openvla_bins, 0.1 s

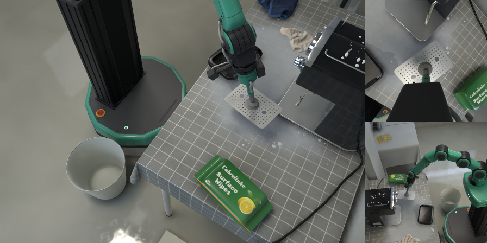R 220 -48 952, 31 57 77, 20 75 -63, 0. Camera 1623, 0 -49 -87

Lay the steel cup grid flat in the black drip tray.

128 127 128 128 128 128 0
